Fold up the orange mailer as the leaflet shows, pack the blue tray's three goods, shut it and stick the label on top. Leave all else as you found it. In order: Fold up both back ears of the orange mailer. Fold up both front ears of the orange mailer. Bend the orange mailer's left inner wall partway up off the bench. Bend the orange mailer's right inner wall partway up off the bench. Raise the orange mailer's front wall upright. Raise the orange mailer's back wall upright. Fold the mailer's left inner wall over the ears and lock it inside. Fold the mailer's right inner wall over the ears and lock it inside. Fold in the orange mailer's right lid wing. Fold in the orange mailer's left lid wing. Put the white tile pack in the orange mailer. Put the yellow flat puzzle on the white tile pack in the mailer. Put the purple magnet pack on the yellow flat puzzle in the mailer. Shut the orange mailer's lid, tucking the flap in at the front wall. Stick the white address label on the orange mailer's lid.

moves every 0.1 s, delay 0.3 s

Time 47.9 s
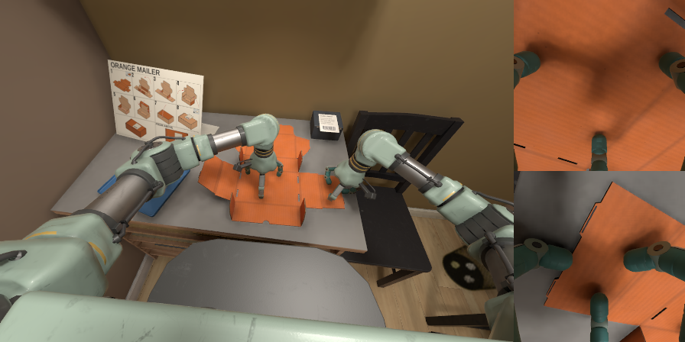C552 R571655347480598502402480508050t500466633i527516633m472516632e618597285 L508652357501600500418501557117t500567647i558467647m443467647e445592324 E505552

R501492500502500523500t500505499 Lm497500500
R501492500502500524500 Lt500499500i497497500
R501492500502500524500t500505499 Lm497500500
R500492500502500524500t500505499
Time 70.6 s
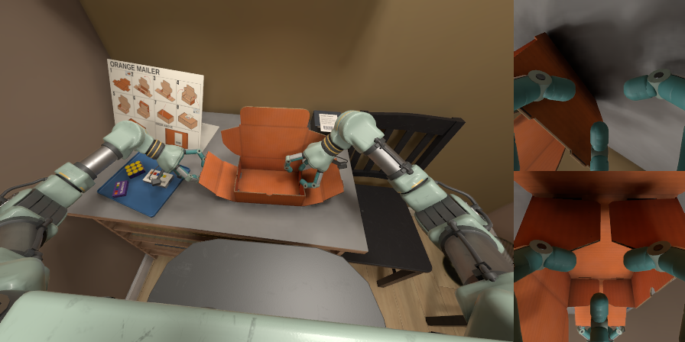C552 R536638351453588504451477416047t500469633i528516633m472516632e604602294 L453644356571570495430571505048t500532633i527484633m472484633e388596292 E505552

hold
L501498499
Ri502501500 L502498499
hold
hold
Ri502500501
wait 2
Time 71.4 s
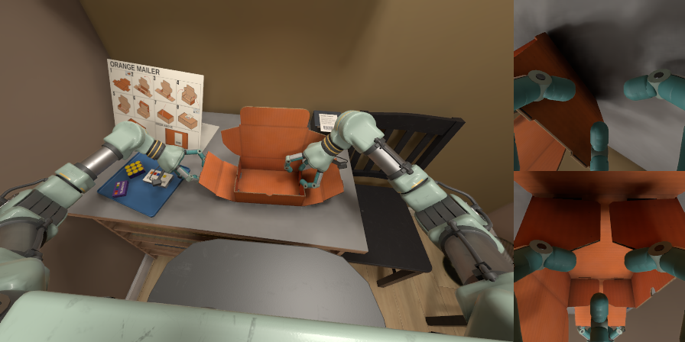C552 R536638351453588504451477416048t500469633i528517632m472516632e604602294 L454644356571570495430571505048t500532633i527484633m472484633e388596292 E505552

Ri502499501 L511490498
L521482497499500499500
L532474496499500496500
Ri502499502 L537474496499500494500
L541478496500500492500
Ri501498502 L543485496500500491500
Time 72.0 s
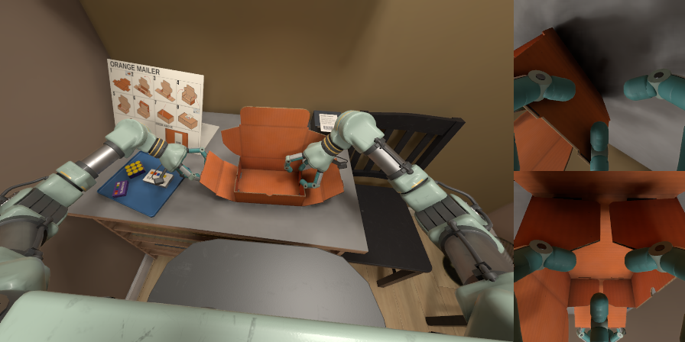C552 R536637351453588503451477416048t500469633i528517632m472516632e604602294 L458641355571570495430572505048t500532633i527484633m472484633e388596293 E505552

L546491496499500491500
L547496496499500492500
Ri502499501 L544499496500500494500
L539503496
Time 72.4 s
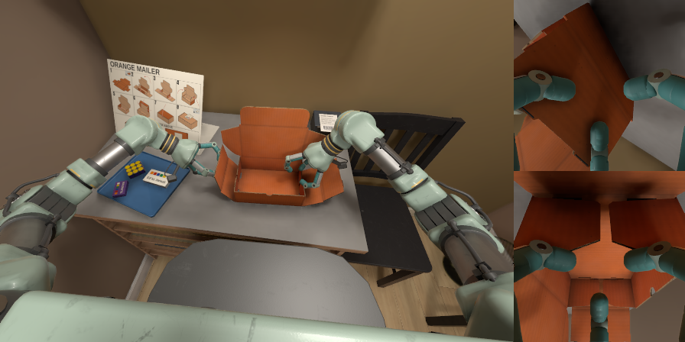C552 R536637351453588503451477416047t500469633i527516633m472516632e604602294 L471634354577563495437577505048t500532633i527484632m472484633e391597295 E505552

L530505497500500503500
L522507498500500509500
Ri502500500 L515506498501500515500
L511505498502500518500i501499501
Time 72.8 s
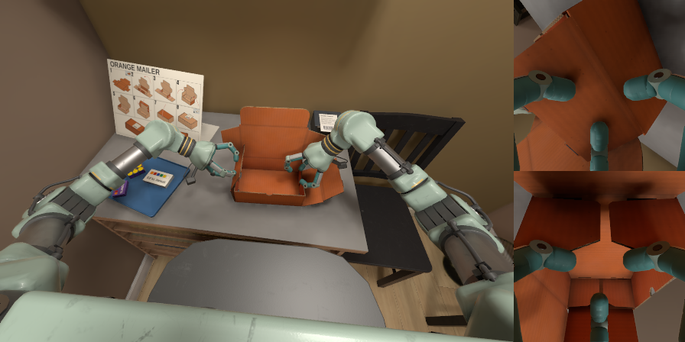C552 R536637351453588503451477416047t500469633i527516633m472516632e604602294 L485634353581558495442581504048t500532633i527484632m472484632e397602298 E505552

Ri503500500 L508505498502500521500m499499501
L507505499502500522500
L506506499501500523500
L505507499501500523500i502498502m499498502
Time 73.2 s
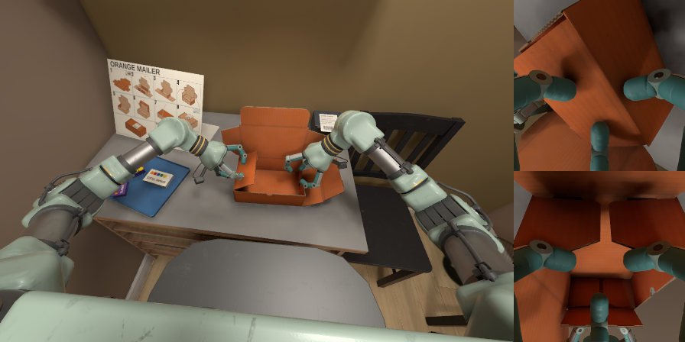C552 R536638351453588504451477416047t500469633i528516633m472516632e604602294 L490636353571570495430571505047t500532632i527485632m473485632e401600302 E505552

Ri502500501 L505508499502500523500
L504508499502500523500
L503509499502500523500
L502510499502500523500t500499500
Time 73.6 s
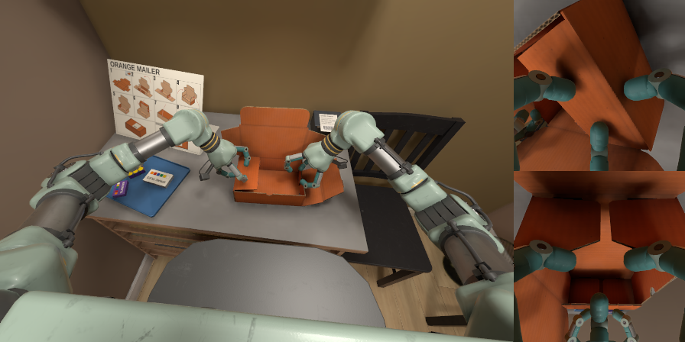C552 R536638351453588504451477416048t500469633i528516632m472516632e604602294 L490639353551586496414551506048t500532632i527484632m473484632e406594310 E505552

L501512499502500522500
Ri501500501 L501514499502500522500m499501500
L500519500501499519500
L499523500501499516500i501501500
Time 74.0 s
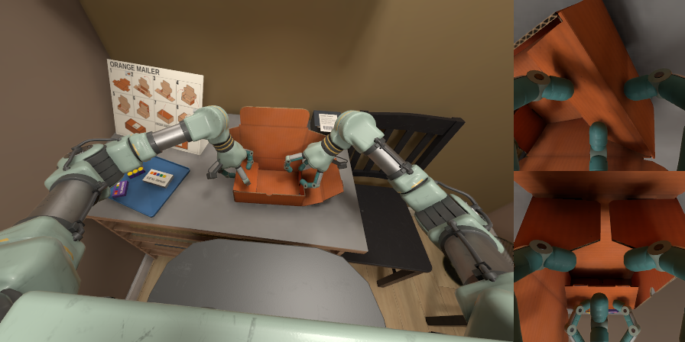C552 R536637351453588504451477416048t500469633i528516632m472516632e604602294 L491642353527596498404527507049t500532633i528483633m472483633e413588317 E505552

L498527500501500512500
L498527499501500509500i500502500
L498520499m499502500e512513498
L498510499m500502500
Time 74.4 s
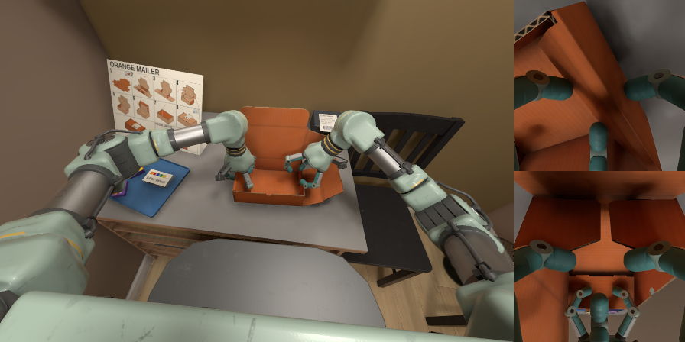C552 R536638351453588504451477416047t500469633i528516633m472516632e603602294 L490648353507600500400507506050t500532633i528483633m472483633e423585322 E505552

hold
Ri501500501
hold
Li499501500
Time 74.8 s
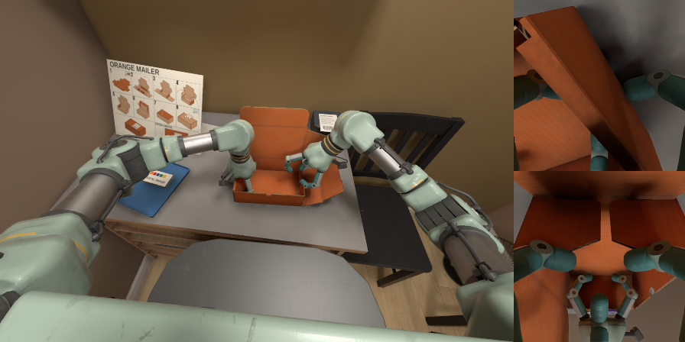C552 R536638351453588504451477416047t500469633i528516633m472516632e603602294 L490655353501600500400501507049t500532633i528484633m472484633e427589321 E505552

hold
Lt500496500i495503499m505503500
Ri502500501 L499499500500500498500i496502499m505502500
L499499500499500496500
L498499500499500495500t500502500i495503499m505503499
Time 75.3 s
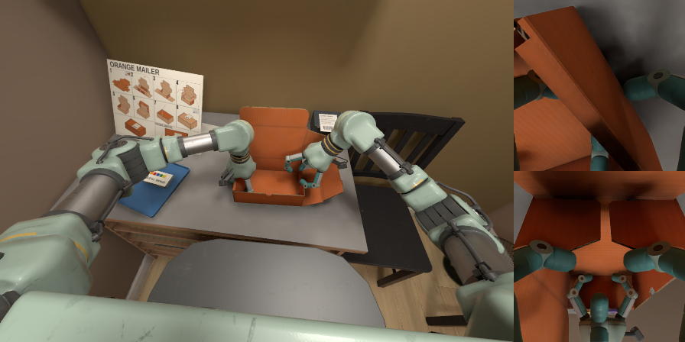C552 R536638351453588504451477416047t500469633i527516633m472516632e603602294 L490655353501600500400501507047t500531632i528484633m472485633e427589321 E505552

L499499500500500495500m505503499
L499498500500500495500m505504499
L498498500500500495500i496504500m505504499
L498498500500500495500i496504500m505504499
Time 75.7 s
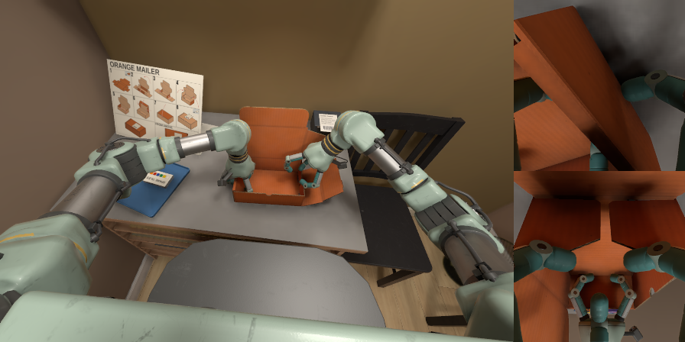C552 R536638351453588504451477416047t500469633i527516633m472516632e603602294 L490655353505600499400505507042t500531633i524485633m476486633e425590320 E505552

L498498499500500495500m505504499
Ri503500501 L498498499500500495500i496503500m506503499
L498498499500500495500i495503500m506503499
L499498499500500495500i495503500m506504499
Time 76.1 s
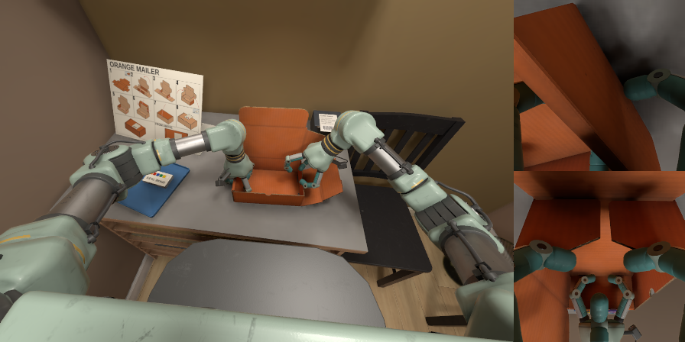C552 R536638351453588503451477416047t500469633i527516633m472516632e603602294 L490655353511599499401511506037t500532633i520488633m480488634e422591319 E505552

L499498499500500495500i495504499m506504498
L499499499500500495500i495505498m506505498
L498499500500500496500i495505499m507505498
L498499500500500497500i495505499
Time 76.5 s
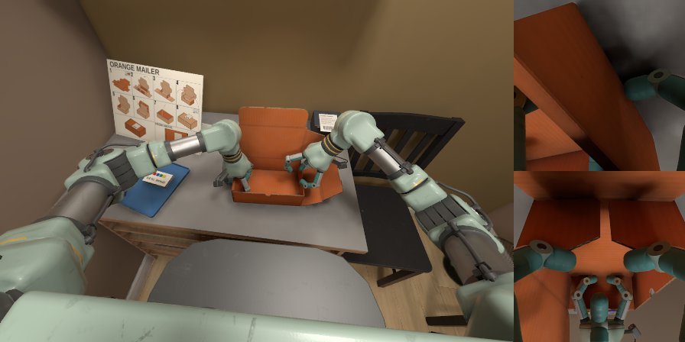C552 R536638351453588503451477416047t500469633i527516633m472516632e603602294 L490654353516599499401516507033t500532633i517489634m483489635e420592318 E505552

L498498500500500497500i495505499m502502498
L498499499500500497500i494505498
Ri503500501 L498499499500500496500i494505498
L498499499500500496500i494506498m502502497
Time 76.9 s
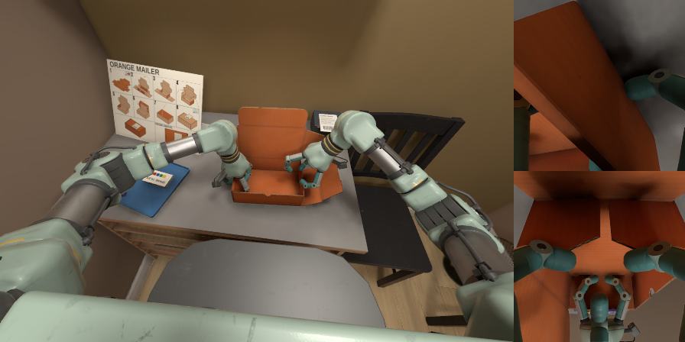C552 R536638351453588503451477416047t500469633i527516633m472516632e603602294 L490654353520598499402520507029t500533633i514490635m486491636e418593316 E505552

Lt500500501i494506498
L498499500500500500500i494506497
L498500500500500504500i493507497
L498501500500500508500t500496499i494507494m505504496
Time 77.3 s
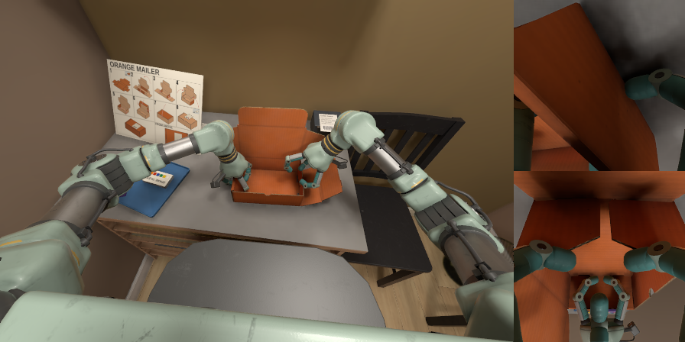C552 R536638351453588503451477416047t500469633i527516633m472516632e603602294 L490654353525597499403525507027t500533633i511491635m486491634e416594315 E505552

L498502500500500511500t500487494i484512484m516510487
Ri503500501 L497503500501500512500t500479489i477517473m523514478
L497503500501500511500t500476487i476519470m524516476
Lt500478487i479517475m521514478
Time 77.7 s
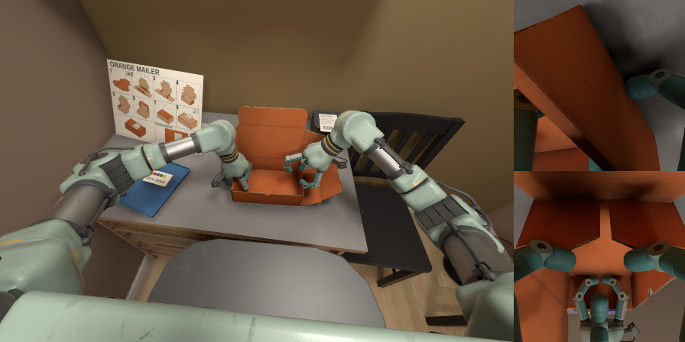C552 R535638351453588503451477416048t500469633i528516633m472516632e603602294 L490654353520598499402520507024t500533634i508491635m487491633e417593316 E505552

Ri503500501 Lt500481488i479513478m520510481
L502498499t500480488i475511478m525508481
hold
Lt500481487m525509479
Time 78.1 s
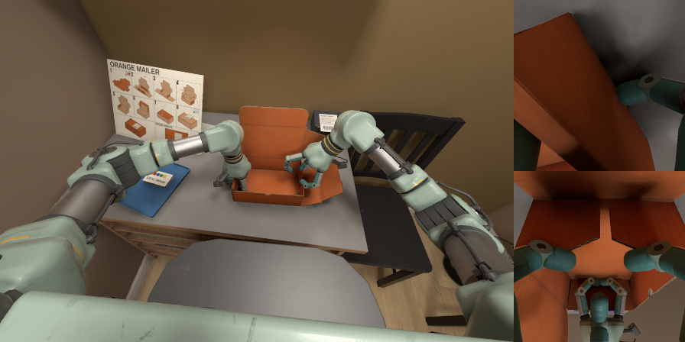C552 R536638351453588503451477416048t500469633i528516632m472516632e604602294 L488656353509600499401509507008t500524631i504502628m492501627e422591319 E505552

Lt500481486i475511474m525509477
Lt500488494i484507487m515505488
L502498499500500501500t500499499i498501499m502501499
L502498499500500502500t500501501i501499500m499499500
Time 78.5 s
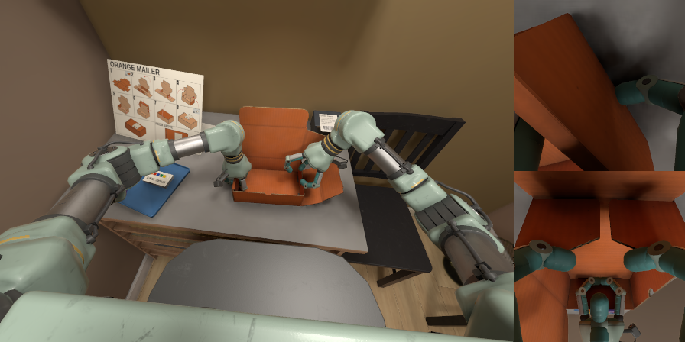C552 R536638351453588503451477416048t500469633i528516632m472516632e604602294 L488655353509600499401509507007t500523633i503502631m492502630e422591319 E505552

L502499499500500503500t500501502i502499499m498499499
Ri503501502 L502499499500500503500t500502505i503498499m497498499
L501498499t500506509i508494500m492493500
Lt500515511i518487501m482486502
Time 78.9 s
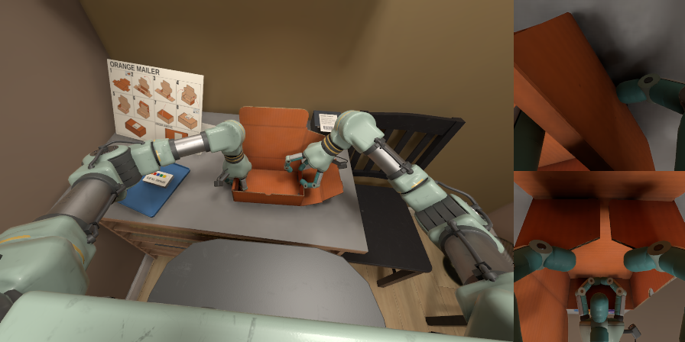C552 R536638351453588503451477416048t500469633i528516632m472516632e604602294 L488655353508600499401508507010t500525634i504502632m491502631e422591319 E505552

L501498499500500501500t500520510i521485502m484486503
L500499499500500502500t500521507m488489502
L499500499t500520504i509493501
L497501499t500516501m498497500
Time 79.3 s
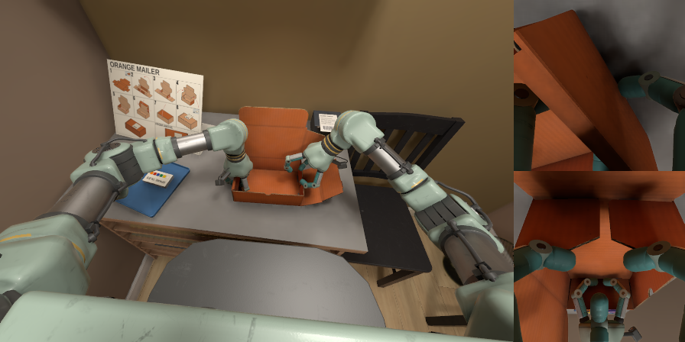C552 R536638352453588503451477416047t500468633i527516633m472516632e603602294 L489654353506600500400506507034t500530642i518491632m478490632e424589321 E505552

Lt500512500
Lt500506498i501499500
Lt500505499
Lt500502499
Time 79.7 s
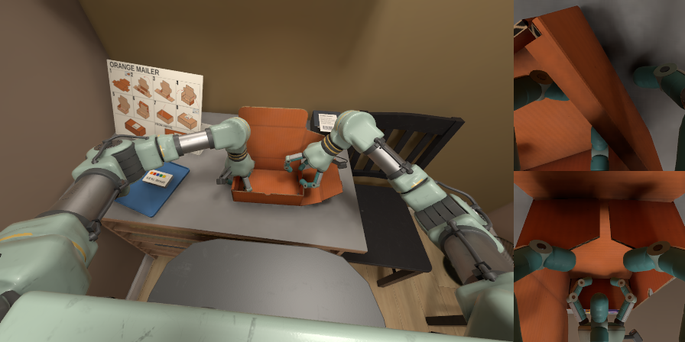C552 R536638351453588503451477416047t500469633i527516633m472516632e603602294 L489653353504600500400504507056t500545644i527485633m473485633e424588321 E505552

Lt500501500
L499498499t500499500
L498485499500500498500t500498500
Ri504502501 L497469500500500496500t500497500
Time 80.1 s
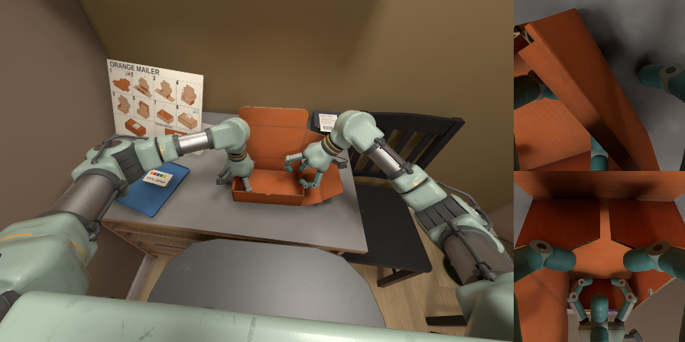C552 R536638351453588503451477416047t500469633i527516633m472516632e603602294 L489653353504600500400504507058t500547642i528484633m473484633e424588321 E505552

Ri504502501 L497458501500500495500t500496503
Ri504502501 L497458500500500494500t500496502
Ri504502502 L498465500499500494500t500495499
L500472500499500494500t500495496
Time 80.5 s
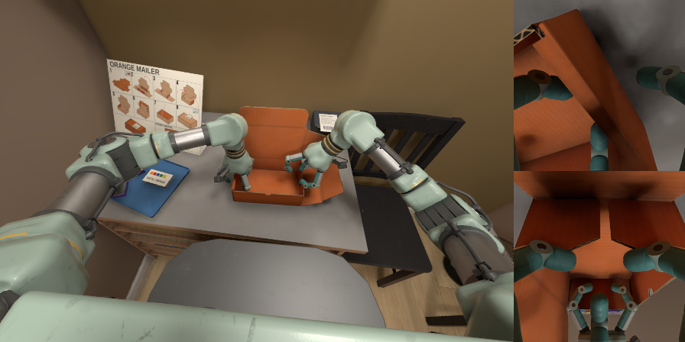C552 R536638351453588503451477416047t500469633i528516632m472516632e603602294 L488646353507600500400507507056t500544642i528484633m473484633e421584321 E505552

L507481500499500493500t500495494
L515488498499501492500t500495493
L520493497500500492500t500495494
L520496497500500493500t500496496
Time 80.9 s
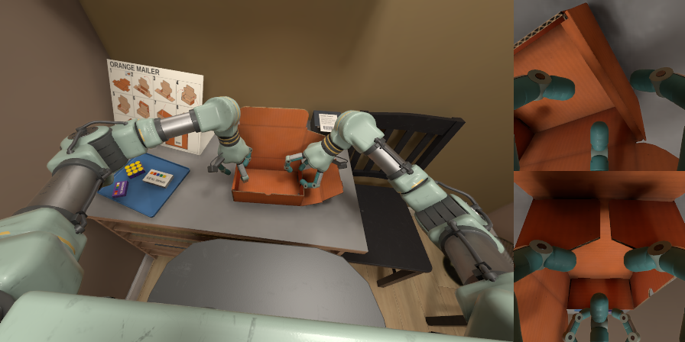C552 R536638351453588503451477416047t500469633i528516632m472516632e604602294 L488637353513599499401513507052t500539641i528484633m473484633e418580322 E505552

L514500498500500495500
L507503499e506510499
L502507500t500499499
L500510499
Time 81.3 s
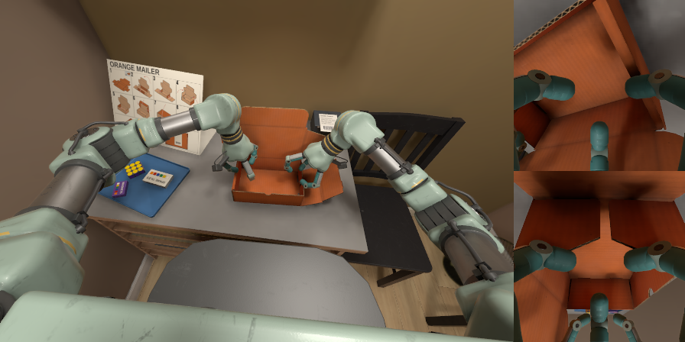C552 R536638351453588503451477416047t500469633i528516632m472516632e603602294 L494634353522598499403522507049t500533634i528484633m473484633e419580322 E505552

L500513499t500500499
R499502498 L500515499
R499494499t500497501 L500515499
R500484499i503502502 Lt500503503
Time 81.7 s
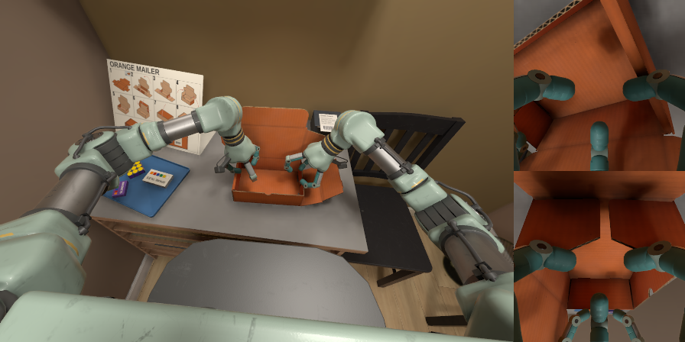C552 R536637351453588503451477416048t500469633i528516632m472516632e604602294 L495636353523597499403523507047t500531632i528484633m473484633e420583321 E505552

R500476500499502500500i502502502e502488507 Lt500504505
R501472501498505500500t500501499i498500500 Lt500505506
R505475499495510499500t500502498i497499498 Lt500506507
R510478497493514498500i497498498 Lt500506507
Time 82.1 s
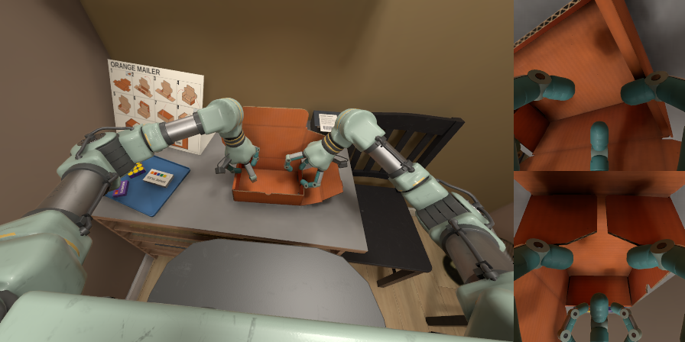C552 R536634351453588503450476416052t500466634i531518634m472516632e604600296 L495638354521598500402521507046t500529628i528484633m473484633e420584322 E505552

R516482495491517498500 Lt500507507
R521485494490519497500
R524488493490519497500 Lt500508507
R526490493490519497500 Lt500508507
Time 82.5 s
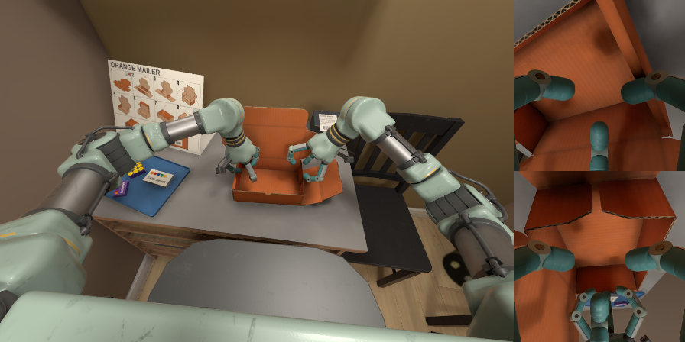C552 R538627351455589504441473424049t500468633i528517633m472516632e606595297 L495637354520598500402520507046t500529630i528484633m473484633e421583322 E505552

R527494493490519498500
R527496494490520499500
R527499495491520500500
R529499497491520501500 Lt500507505
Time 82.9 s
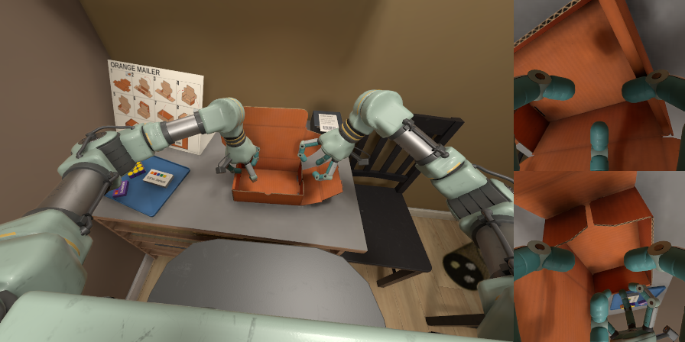C552 R546623349458591503425468442048t500468632i528516633m472516632e613589296 L495637354520598500402520507047t500530631i528484633m473484633e421583323 E505552

R531500499491519501500
R533501500491519501500 Lt500506505
R534502501491519500500
R536502502491520500500
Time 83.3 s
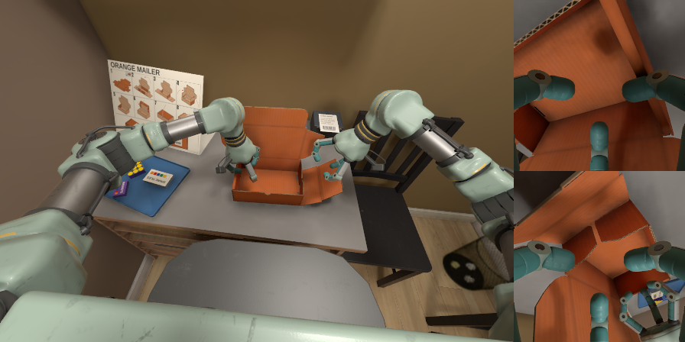C552 R555623347459591503414463465048t500468632i528516633m472516632e619585291 L495637354520598500402520507047t500531631i528484633m473484633e421583323 E505552

R538503503491520500500e512496487 Lt500505504
R537504504491519501500
R528503503494514501500
Lt500505504
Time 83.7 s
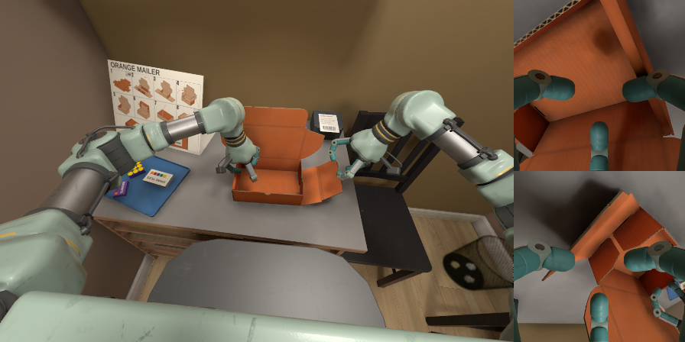C552 R569624348459591503409459493048t500468632i528516633m472516632e626582285 L495637354520598500402520507047t500531631i528484633m473484633e421583323 E505552

Lt500504504
hold
hold
Lt500503504
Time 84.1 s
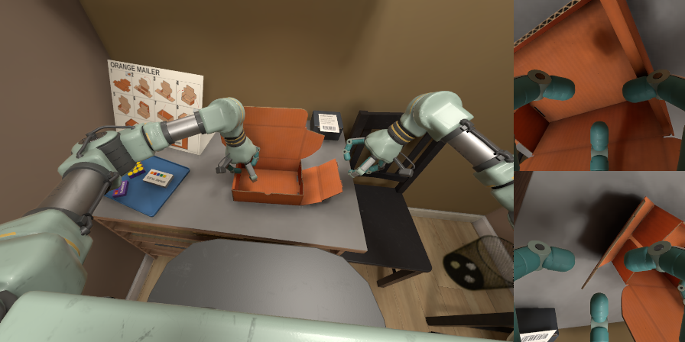C552 R576624348458591503409458506048t500468632i528516633m472516632e628582283 L495637354520598500402520506047t500531631i528484633m473484633e421583323 E505552

R499500500
R498500500
Lt500503504
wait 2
R505512500500500505500 Lt500503504
R511524499500500510500
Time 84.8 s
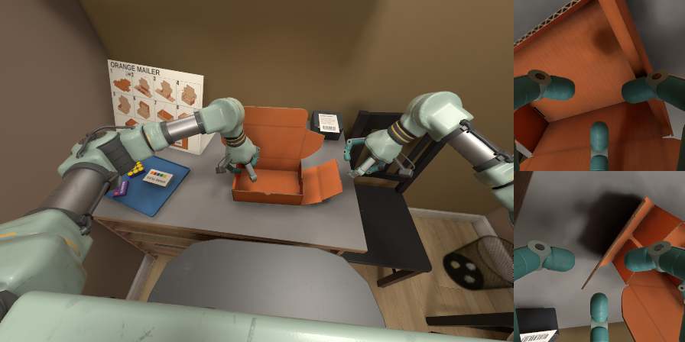C552 R576625348459591503409459506048t500468632i528516633m472516632e628582283 L495637354520598500402520506046t500530631i528484633m473484633e421583323 E505552

R515533498501500514500 Lt500503504
R513532499501500516500 Lt500503504
R508529499501500515500
R502527500501501514500
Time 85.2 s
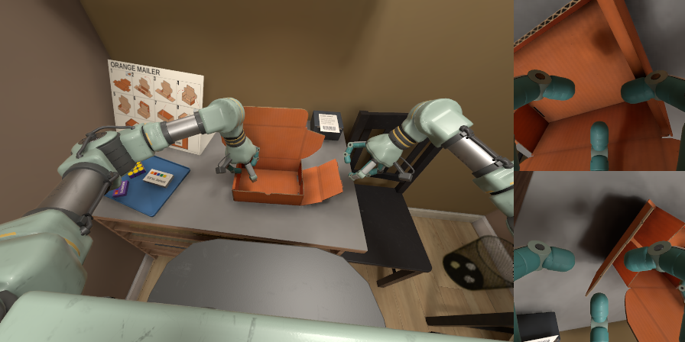C552 R578629348453588503412453506048t500468632i528516633m472516632e628584281 L495637354520598500402520506046t500529630i528484633m473484633e421583323 E505552

R495525500501501511500
R489523501501500509500
R483519502501500508500
R480513502501500508500 Lt500502504
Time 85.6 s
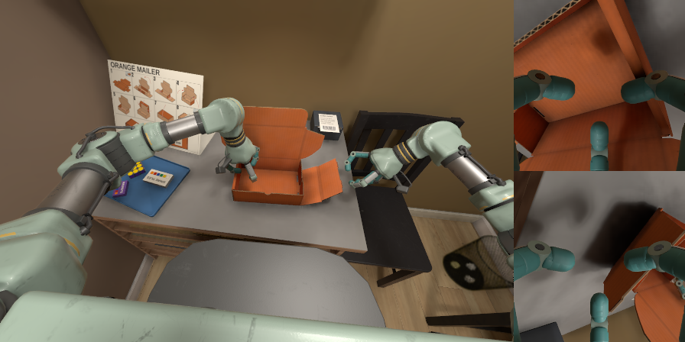C552 R580639348438578504422438506048t500468632i528516633m472516632e627592276 L495637354520598500402520506046t500529630i528484633m473484633e421583323 E505552

R475500502501500506500
R472487502500500504500
R467476503500500504500
R464472503500500506500
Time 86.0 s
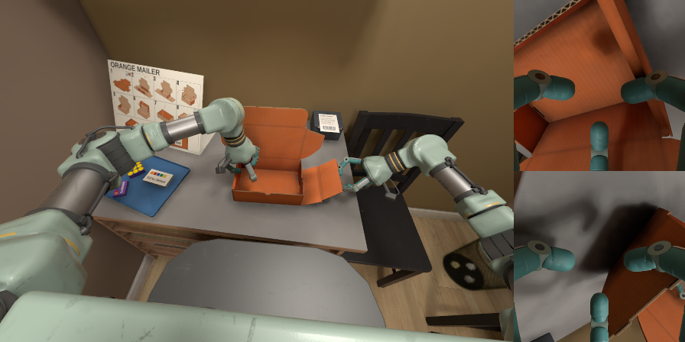C552 R574645348430571505429430505048t500468632i528516633m472516632e624599276 L495637354520598500402520506046t500529630i528484633m473484633e421583323 E505552

R461474503501500508500
R459480503501500508500
R456488504501500508500
R453494504500500508500
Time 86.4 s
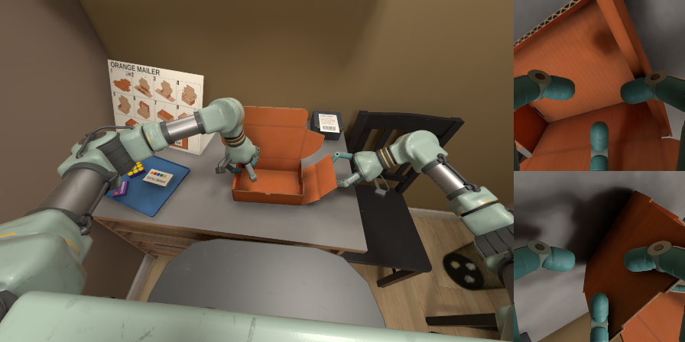C552 R562637349426567505433426505048t500468632i528516633m472516632e622599278 L495637354520598500402520506046t500529630i528484633m473484633e421583323 E505552

R454499504500500507500 Lt500503504
R458502503
R466505502500500500500
R474507502500500494500
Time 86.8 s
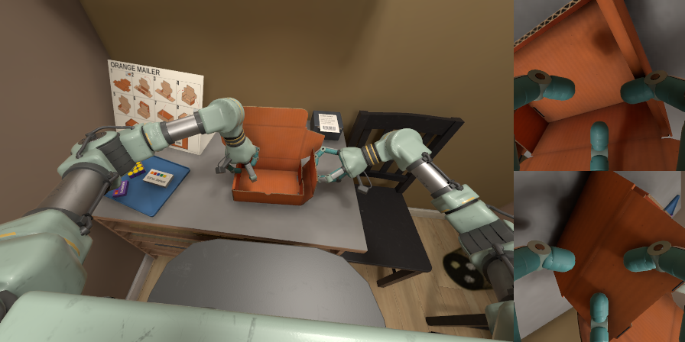C552 R547634350420560506440420504048t500468632i528516633m472516632e617602281 L495637354520598500402520506046t500529630i528484633m473484633e421583323 E505552

R483507501499500488500
R488506501499500482500m500501501
R490505501498500479500
R492506501498500477500i501502501
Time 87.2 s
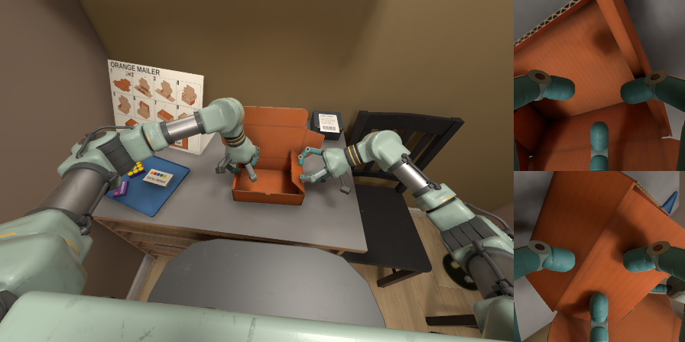C552 R538635351421561506439421504047t500468632i527515632m472515632e613604283 L495637354520598500402520506046t500529630i528484633m473484633e421583323 E505552

R494507501498500477500
R495508500498500477500i501502502m500501502
R495508500498500477500
R496509500498500477500i502501502m499501502
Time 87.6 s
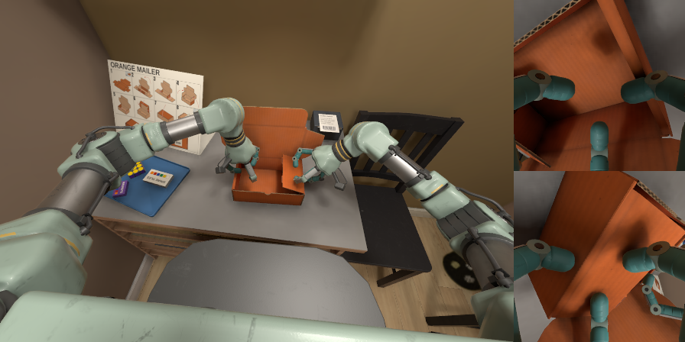C552 R536637351438578504422437506047t500468632i527515632m473516632e611600290 L495637354520598500402520506046t500529630i528484633m473484633e421583323 E505552

R496510500498500477500t500501501
R497511500498500477500
R498513501498500477500
R499515501498500477500i501499500
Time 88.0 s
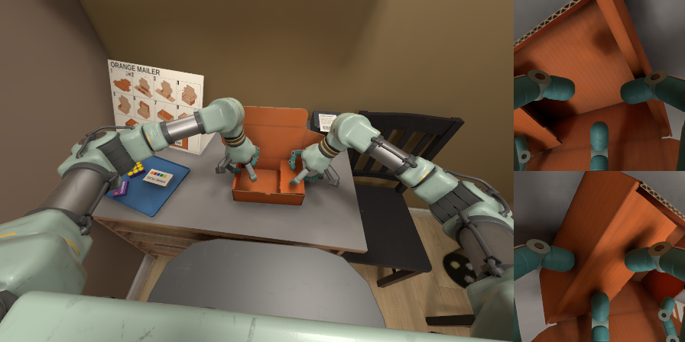C552 R535640351459591503409459506049t500467632i528517633m473517633e607594297 L495637354520598500402520506046t500529630i528484633m473484633e421583323 E505552

R500520501498500479500i500499500
R501524500499500483500m498499500
R502528500499500487500t500501499i500498500
R503528500499500491500
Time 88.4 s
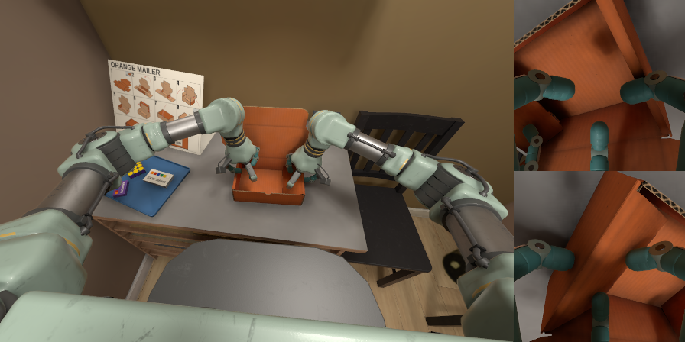C552 R535644351484599501402484507049t500468633i528517633m473517633e600588305 L495637354520598500402520507046t500529630i528484633m473484633e421583323 E505552

R503521500m499499500
hold
R502504500i499498499 Lt500504504
Rm501499499
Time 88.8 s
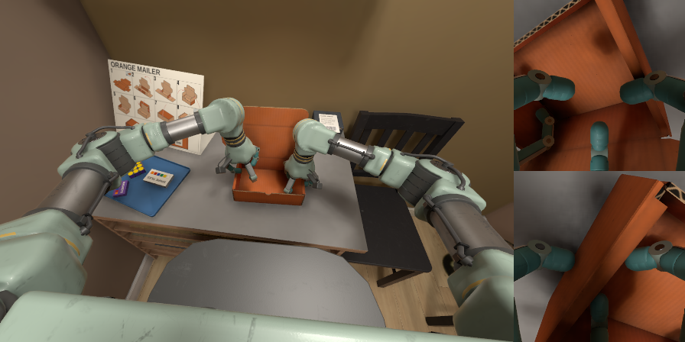C552 R536653351499600500400499507049t500468633i528517633m471517633e593589308 L495637354520598500402520506045t500528630i528484633m473484633e421583323 E505552

hold
Rm501500500
Rt500499500i499499500m501500500 L501512498t500505505
R500499500501500501500t500504500i495498500m505498500
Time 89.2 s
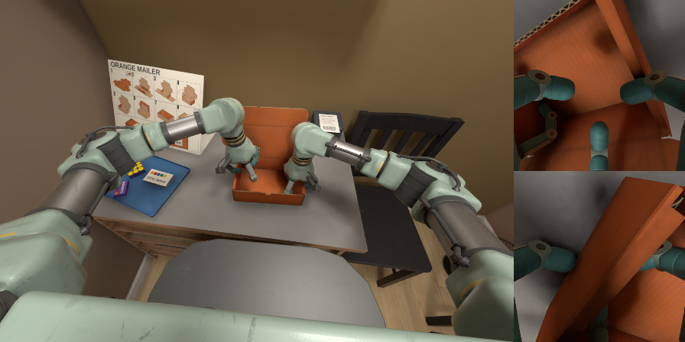C552 R536655351500600500400500507048t500469632i528516632m472516633e592591308 L495637354520598500402520507045t500528630i528484633m473484633e421583322 E505552

R500499500501500502500 Lt500506505
R501499500501500504500
R501499500500500504500t500498500i496497500m505497499 Lt500507505
R501499500500500505500i496497500m505497499
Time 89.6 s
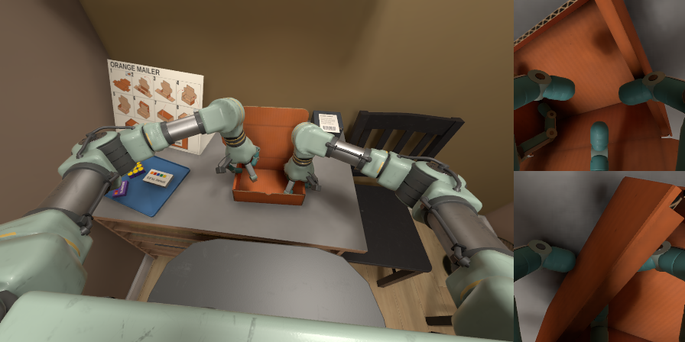C552 R536655351499600500400499507044t500470633i526515632m474515633e592591308 L495637354520598500402520507045t500527630i528484633m473484633e421583322 E505552

R501499500500500505500i496496500m505496499
R501499500501500505500i496496499m505496499 Lt500507505
R501499500501500505500i495496499m505496499
R501499500501500505500i495497499m505497499
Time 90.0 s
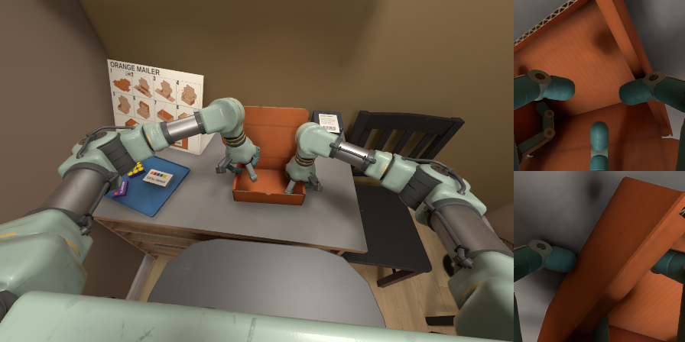C552 R536655351494600500400494507042t500468633i523515633m477514633e594591306 L495637354520598500402520507045t500528630i528484633m473484633e421583322 E505552

R501499500500500505500i495497499m505496499 Lt500508505
R502499499500500505500i495497499m505496499
R502499499500500505500i495496499m505496499
R502499500501500505500i495496499m505496499
